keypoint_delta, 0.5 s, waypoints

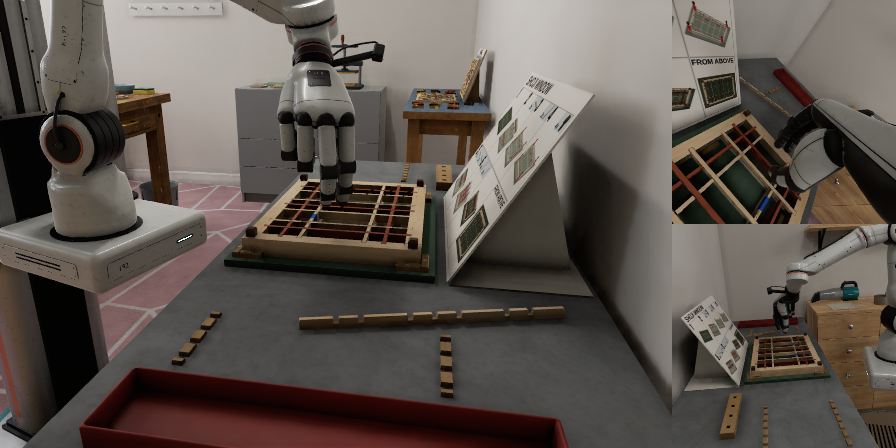R -5 220 766, 0 100 -4, 11 -4 -99, 34, tips 22 34 177, 34 88 178, 9 92 178, -14 57 94, -30 56 85. Camera 314, 0 34 94, 100 0 0

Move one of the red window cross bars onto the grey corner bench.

R508533500507500472485501523t500518497i499490498m500485498r500500498l500500498
